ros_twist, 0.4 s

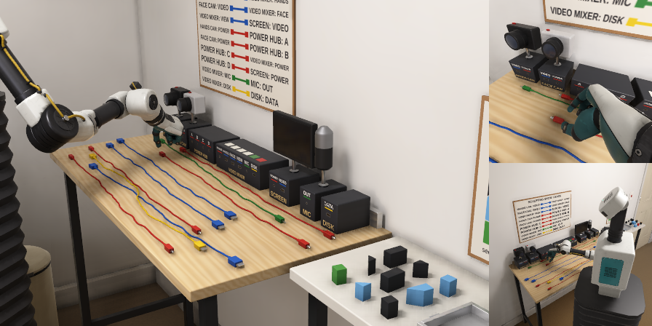R 494 -397 50, 29 41 -87, 82 -58 0, 12, tips 15 28 124, 15 65 125, 6 43 74, -10 40 66, -22 39 60. Base. Camera -1143 -1429 600, 86 40 -31, 41 -91 -3

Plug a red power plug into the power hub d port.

twist: {linear: {x: 0.020, y: 0.029, z: -0.070}, angular: {x: -0.02, y: -0.01, z: -0.02}}
gripper: {position: 0.012}
thumb: {thumb_x: 0.000, thumb_y: 0.000, thumb_z: 0.000}
index: {index_x: 0.000, index_y: 0.000, index_z: 0.000}
middle: {middle_x: 0.000, middle_y: 0.000, middle_z: 0.000}
ring: {ring_x: 0.000, ring_y: 0.000, ring_z: 0.000}
little: {little_x: 0.000, little_y: 0.000, little_z: 0.000}
cmd_vel: {linear: {x: 0.000, y: 0.000}, angular: {z: 0.000}}
